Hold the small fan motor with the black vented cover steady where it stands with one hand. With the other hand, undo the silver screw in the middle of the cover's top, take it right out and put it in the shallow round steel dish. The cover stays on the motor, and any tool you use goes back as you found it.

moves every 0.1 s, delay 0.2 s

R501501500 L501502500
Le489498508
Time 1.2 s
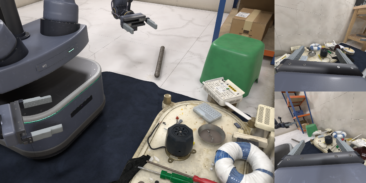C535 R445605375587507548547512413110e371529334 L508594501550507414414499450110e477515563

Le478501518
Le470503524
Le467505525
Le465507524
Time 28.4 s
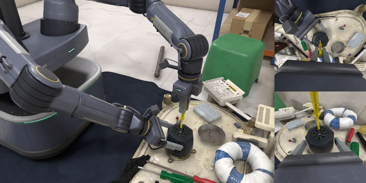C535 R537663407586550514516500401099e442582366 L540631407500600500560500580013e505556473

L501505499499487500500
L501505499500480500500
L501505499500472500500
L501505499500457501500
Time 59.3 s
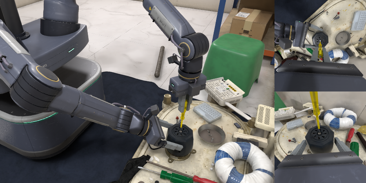C535 R537663407586550514516499401099e442581366 L540630407499600499589501546013e499539462

L502498499500525500500
L502501499500535501500e504494510
L502502499500549500500e508498513
L501502499500556500500
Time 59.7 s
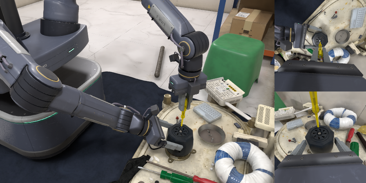C535 R537663407586550514516499401099e442581366 L540629408500600500595500531013e498537461

L501502499500559500500
L501502498500560500500
L502502499500561500500
L502502499500560500500
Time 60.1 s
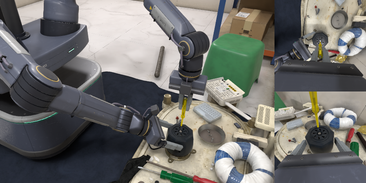C535 R537663407586550514516499401099e442581366 L540629408500600500594500465013e501540465

L502502499500561500500
L501502499500561500500
L501502499500561501500
L501502499500559501500
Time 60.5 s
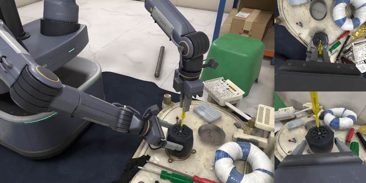C535 R537663407586550514516499401099e442581366 L540629407500600500520500402013e502542467

L502502499499559500500
L501502500499554500500
L500503500500542500500
L500504500500526500500
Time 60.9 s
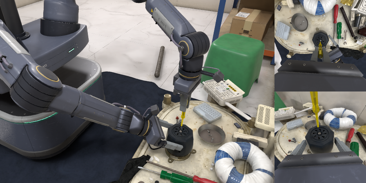C535 R537663407586550514516499401099e442581366 L540629407500600500436500424013e503545469

L501505500500511500500
L502504499
hold
L502503498
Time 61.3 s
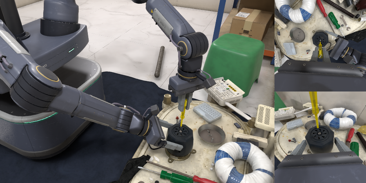C535 R537663407586550514516499401099e442581366 L540630408500600500410500457013e504546470

L503503498
L504503498
L503503498
hold
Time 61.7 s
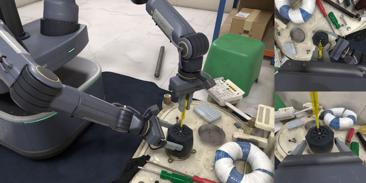C535 R537663407586550514516499401099e442581366 L540630407500600500410500457013e504547469

L501503499
L501503500
L501503500
hold
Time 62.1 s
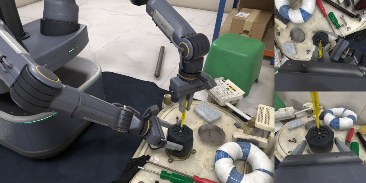C535 R537663407586550514516499401099e442581366 L540630407500600500410500457013e504547469

hold
L501503499500489501500e500489501
L502503499500476501500
L501503499500462500500
